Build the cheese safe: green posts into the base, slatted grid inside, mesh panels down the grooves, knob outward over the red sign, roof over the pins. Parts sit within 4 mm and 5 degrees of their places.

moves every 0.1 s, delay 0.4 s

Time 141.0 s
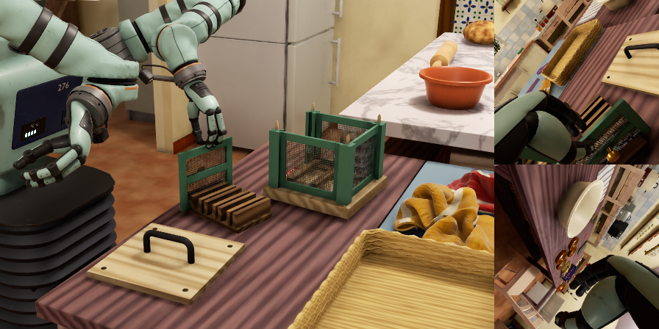C523 R429584442419534452554513417033t512516604i518562605m503562605e391523472 L481610543499600500428499569015t513475604i518447605m503447605e489549629

Lt500496500i500506500m500505500
Lt500499500i500502500m500501500
Lt500495498i500504498
Lt501491497i499506497m501502499
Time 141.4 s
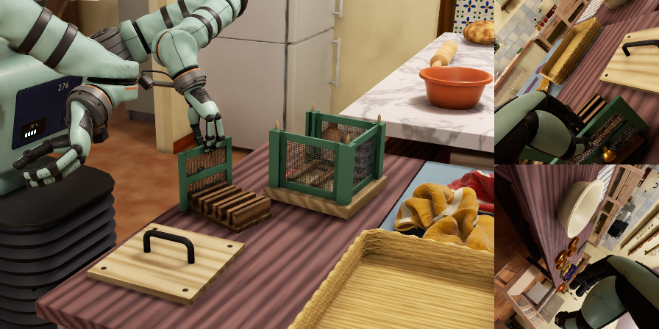C523 R429584442419534452554513417033t512516604i518562605m503562605e391523472 L481612543499600500428499569005t513470604i518453606m503452605e490551628

Lt501487495i499506497m501503498
L499497501i500505497
L499491501i500504497
L499485501t501488496i500505497m500501499
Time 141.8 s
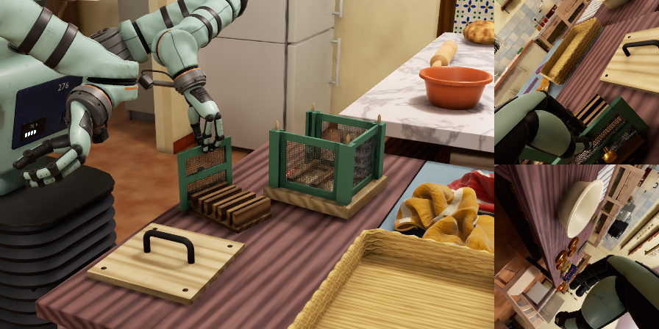C523 R429584442419534452554513417033t512516604i518562605m503562605e391523472 L481611543499600500428500569003t513470605i518456606m503454605e490551628

L499480501
L500477501
L504473503
L508468505501499500500
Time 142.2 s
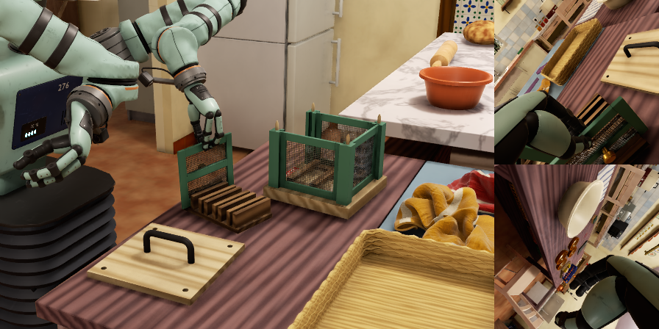C523 R429584442419534452554513417033t512516604i518562605m503562605e391523472 L481609543499600500428499569002t513469604i518455606m504455605e490550628

L515464509501498500500
L523462514500497500500
L530465518500497500500e492496520
L535469520500496500500
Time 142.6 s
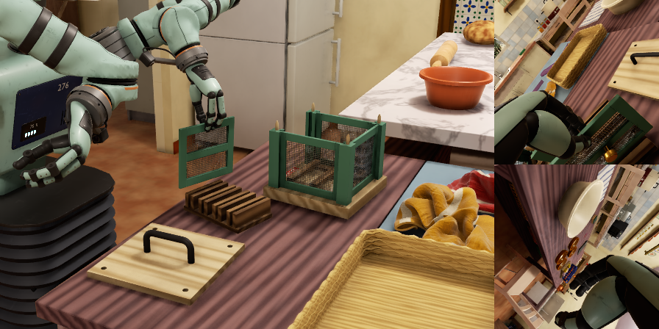C523 R429584442419534452554513417033t512516604i518562605m503562605e391523472 L483599544499600500427499569002t513468604i518455606m504453605e487546631

L537472521500496500500
L537473521500496499500
L537473521501496499500
L536472520501496500500
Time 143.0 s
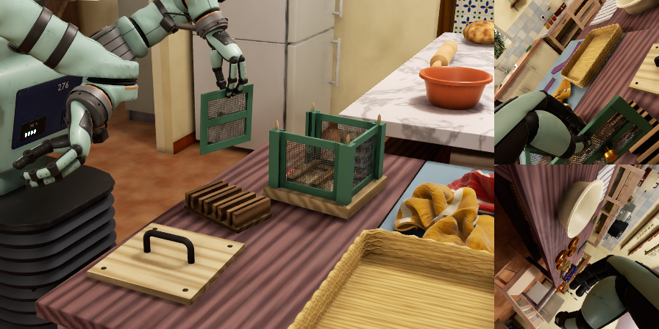C523 R429583442419534452554513417033t512516604i518562605m503562605e391523472 L494583550499600500424499566002t513468604i518454606m504453605e483543639

L535473520500496500500
L533478519500496499500
L527492516500496499500
L520505512t502490497i499508497m500504499
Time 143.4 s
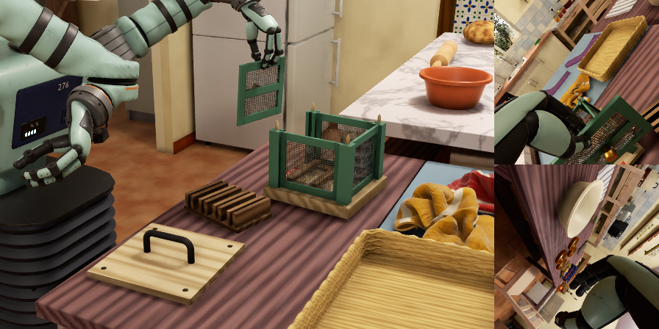C523 R429584443419534452554513417033t512516604i518562605m503562605e391523472 L512572559498600501421498561002t513468604i518454606m504453605e482544645

L511511507
L503512502501499499500
L500507500
L498501500
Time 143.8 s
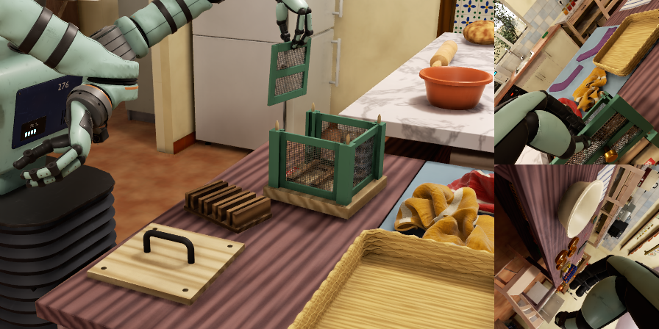C523 R429584443419534452554513417033t512516604i518562605m503562605e391523472 L526567568498600500417498556002t513468604i518455606m504453605e482545647

hold
hold
hold
hold
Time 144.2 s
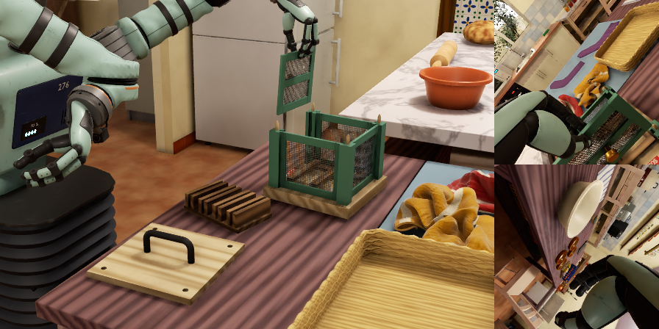C523 R429583443419534452554513417033t512516604i518562605m503562605e391523472 L528570568499600501417498556002t513468604i517454606m504454605e482547647

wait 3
L498501500500501499500
L497504500501501497500
L497504500501501496500
L498505500501501497500
L498507500501501498500
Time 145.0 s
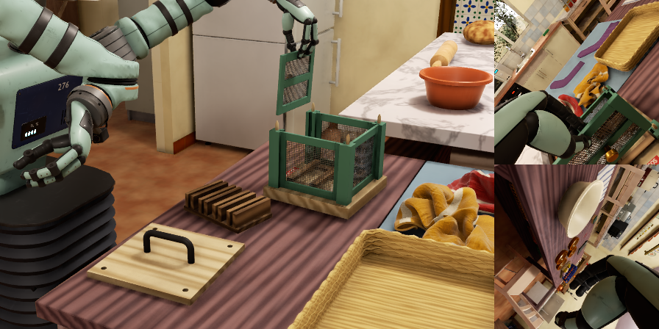C523 R429583443419534452554513417033t512516604i518562605m503562605e391523472 L528570568499600501417498556002t513468604i517454606m504454605e482547648

L498509500
L499508500
L499506500
L499504500
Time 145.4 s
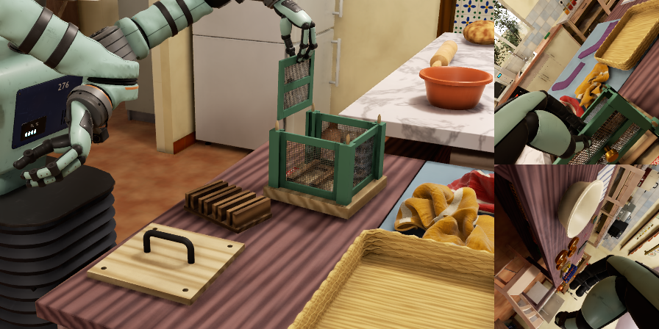C523 R429583443419534452554513417033t512516604i518562605m503562605e391523472 L527573568503600503418501557002t513468604i517454606m504454605e482548649

L499502500
L498501500
hold
hold
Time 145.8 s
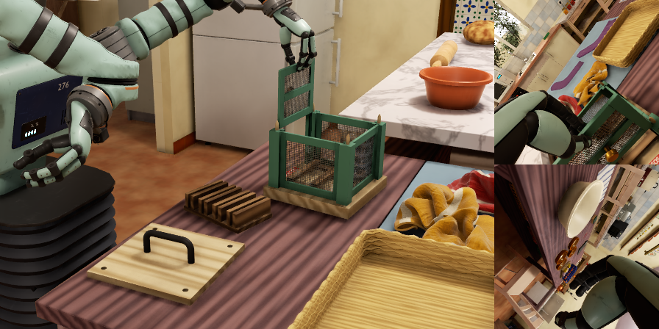C523 R429583443419534452554513417033t512516604i518562605m503562605e391523472 L527578568504600503418501557002t513468604i517454606m504454605e482549650

hold
L499506500
L499515500
L499522501499500501500
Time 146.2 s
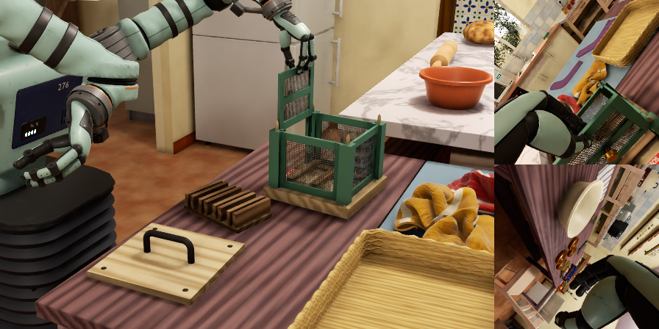C523 R429583443419534452554513417033t512516604i518562605m503562605e391523472 L527579568504600503418502557002t513468604i517454606m504454605e483549650

L499526501e502506502
L499527500
L498527500
L498527500
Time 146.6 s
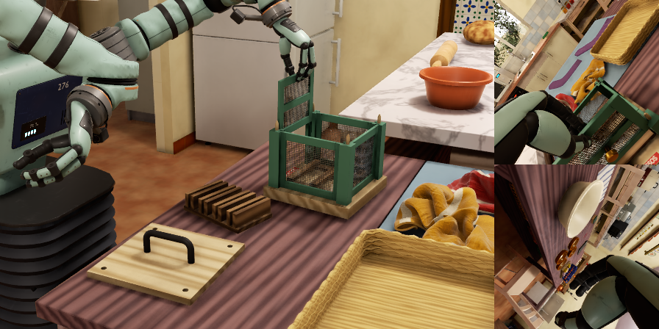C523 R429584443419534452554513417033t512516604i518562605m503562605e391523472 L527583568504600503418502557002t513468604i517454606m504454605e483551650

L499525500
L499521500
L499517500
L499512500
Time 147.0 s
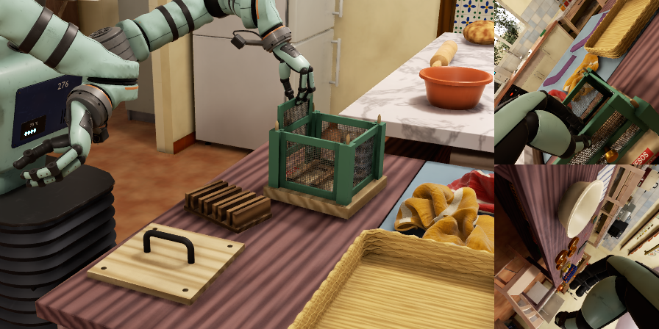C523 R429584443419534452554513417033t512516604i518562605m503562605e391523472 L527597568503600502418501557002t513468604i517454606m504454605e483554652

L498508500
L498504500
hold
hold
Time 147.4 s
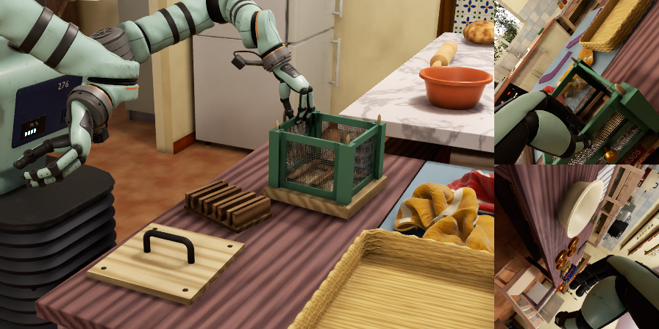C523 R429583443419534452554513417033t512516604i518562605m503562605e391523472 L527606568503600502418501557002t513468604i517454606m504454605e485557652

hold
L499499500t501493498i500506498m500502499
Lt500498499i500502499m500501499
L499499500t500501500i500499500m500499500
